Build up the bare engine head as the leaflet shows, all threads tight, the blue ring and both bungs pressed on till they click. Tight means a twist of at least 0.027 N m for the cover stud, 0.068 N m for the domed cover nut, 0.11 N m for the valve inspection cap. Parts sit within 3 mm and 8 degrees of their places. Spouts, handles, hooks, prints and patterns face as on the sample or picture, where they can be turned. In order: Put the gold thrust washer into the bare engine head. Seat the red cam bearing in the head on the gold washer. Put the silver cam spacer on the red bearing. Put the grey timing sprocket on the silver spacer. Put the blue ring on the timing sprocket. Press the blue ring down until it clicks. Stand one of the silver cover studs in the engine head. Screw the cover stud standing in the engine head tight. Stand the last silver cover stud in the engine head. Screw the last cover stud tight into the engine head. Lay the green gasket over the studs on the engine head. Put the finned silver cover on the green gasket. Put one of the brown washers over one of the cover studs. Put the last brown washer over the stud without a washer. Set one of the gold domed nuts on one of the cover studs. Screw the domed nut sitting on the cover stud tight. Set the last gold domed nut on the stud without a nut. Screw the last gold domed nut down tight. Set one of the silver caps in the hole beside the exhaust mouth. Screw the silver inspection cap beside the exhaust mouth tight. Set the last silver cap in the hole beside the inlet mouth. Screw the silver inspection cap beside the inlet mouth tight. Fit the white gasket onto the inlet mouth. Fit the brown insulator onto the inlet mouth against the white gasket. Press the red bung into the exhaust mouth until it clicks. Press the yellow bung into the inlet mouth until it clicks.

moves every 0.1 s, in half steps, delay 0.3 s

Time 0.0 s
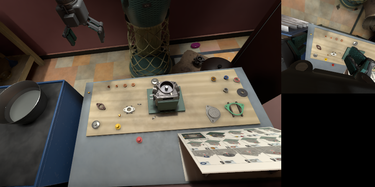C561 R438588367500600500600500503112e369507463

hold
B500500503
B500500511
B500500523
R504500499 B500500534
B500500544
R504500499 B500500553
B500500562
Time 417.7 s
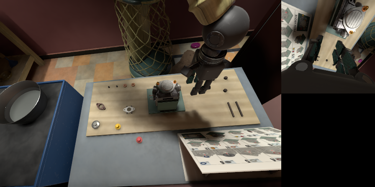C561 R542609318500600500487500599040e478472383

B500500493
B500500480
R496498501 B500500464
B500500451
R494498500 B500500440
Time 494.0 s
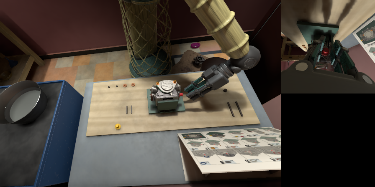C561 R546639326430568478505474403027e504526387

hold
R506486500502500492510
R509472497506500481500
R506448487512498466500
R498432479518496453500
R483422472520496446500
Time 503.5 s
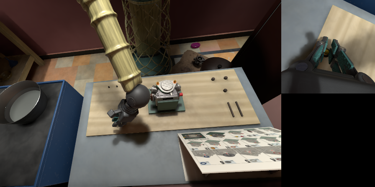C561 R459651299452586484479507598014e452525390

R534486533479476444500
R531484536475478443500
R524484532477482451500
R513488525484488468500e466482515
R513498519492494479500e530472505
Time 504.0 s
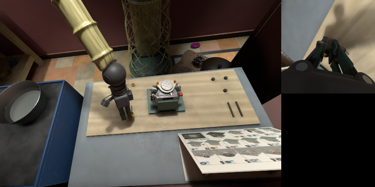C561 R468649307506593464467536587014e422508396

R510498515492496483500e592456500
R505492510492496485500e598458500
R505488512491496487500
R501490511491496487500
R506490516488494478500e475506501
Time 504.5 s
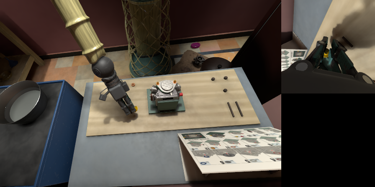C561 R472647313534582454472555578014e424499400

R517486528480490461500e433520501
R527480535475486451500e415540498
R537482530475484451500e416556494
R542488521480486461500
R539496510487492473500
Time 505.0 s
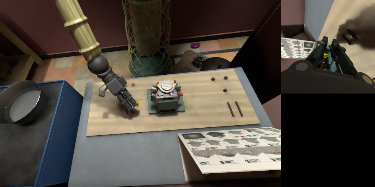C561 R475643318554565447482570569014e425497400

R530500503492496485500
hold
R506498502
hold
hold
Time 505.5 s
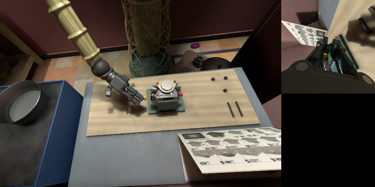C561 R484641322573541445497582558014e412509398

hold
hold
R502500501
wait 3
R504498501
R508498500
R515500500
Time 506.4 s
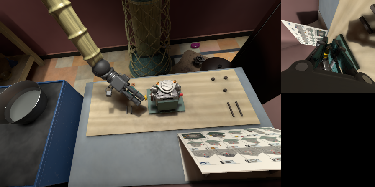C561 R484641322573541445497582558014e412509398

R518500501500498500500
R520500502
R518498501e518498497
R514498502
R510498501
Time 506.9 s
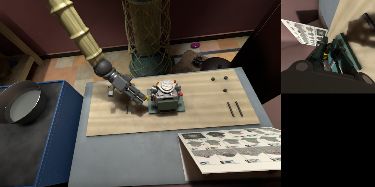C561 R487641322573541446497582558014e414510398

R506498502
hold
hold
R508500500
R511500499
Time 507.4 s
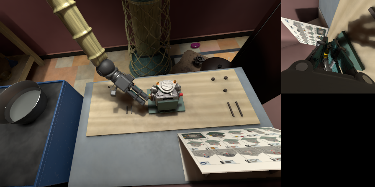C561 R490641322573541446497582558014e416509397

R515500498
R520502497
R522502496
R524502497
R526502497
hold
